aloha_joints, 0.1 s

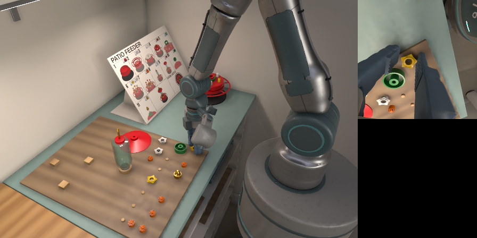R joints 3 21 140 12 26 -63, 348 6 22, -12 10 -99, -74 65 15, 35. Torso joints 180. Base. Camera 64 645 694, 39 -69 -61, -88 -48 -1
[0.053, 0.373, 2.435, 0.208, 0.462, -1.095, 0.38, 0.180, 0.000, 0.000, 0.000]

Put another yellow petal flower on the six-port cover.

[0.051, 0.377, 2.434, 0.209, 0.458, -1.095, 0.38, 0.180, 0.000, 0.000, 0.000]
